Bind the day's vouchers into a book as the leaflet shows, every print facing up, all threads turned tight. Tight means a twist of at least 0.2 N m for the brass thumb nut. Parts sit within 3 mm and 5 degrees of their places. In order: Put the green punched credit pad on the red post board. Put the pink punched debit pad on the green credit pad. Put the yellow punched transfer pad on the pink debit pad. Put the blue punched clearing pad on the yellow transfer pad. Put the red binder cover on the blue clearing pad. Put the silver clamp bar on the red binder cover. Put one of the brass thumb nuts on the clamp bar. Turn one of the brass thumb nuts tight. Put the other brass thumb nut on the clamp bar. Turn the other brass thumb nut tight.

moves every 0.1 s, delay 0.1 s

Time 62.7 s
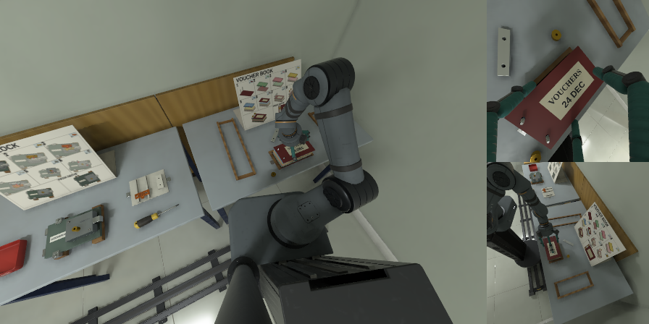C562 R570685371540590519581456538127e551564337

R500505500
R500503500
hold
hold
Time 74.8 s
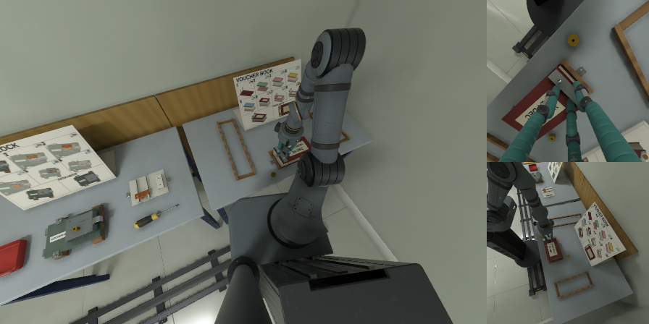C562 R552685362500600500409500458035e554554348

hold
hold
hold
hold
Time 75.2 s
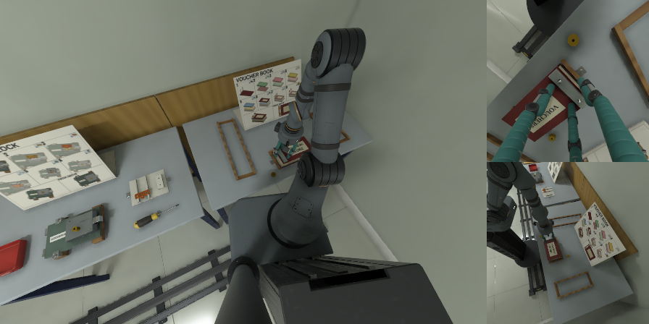C562 R552685362500600500409500458058e554554348

hold
R500486500e505491482
R500472498500498500497e508483467
R496470489500486500500e507482461
R491476480500473500494e505486462
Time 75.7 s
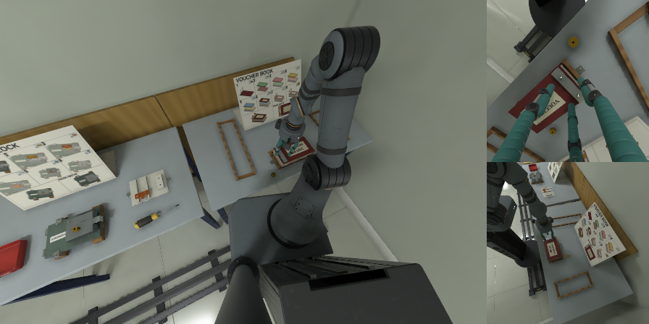C562 R551677362500600500411500454055e555550340

R488485475500464500500e503491466
R487495471499460500496e502496471
R486502469499458501500e501502476
R486507470499458501500e498505481
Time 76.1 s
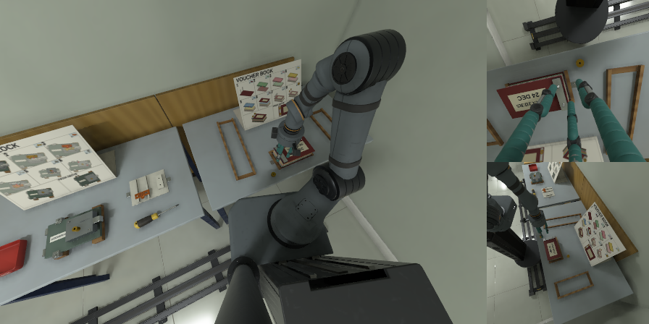C562 R546672350501600501448502414047e557546325

R487518472499462501500
R489528476498467501500
R492530483498476500500
R495524489499486500500
